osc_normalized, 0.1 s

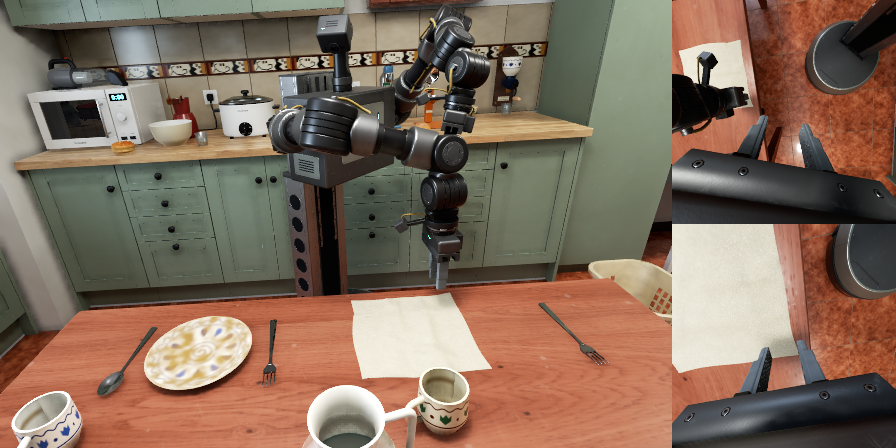R 568 -273 58, 0 0 -100, -75 66 0, 36. L 487 -126 285, -11 -18 -98, -43 90 -12, 44. Camera 922 -953 535, -64 65 -41, 73 68 -5

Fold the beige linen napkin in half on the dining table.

[-0.063, -0.074, 0.019, -0.002, 0.001, -0.072, 0.35, 0.047, -0.068, -0.114, -0.056, 0.052, 0.160, 0.35]
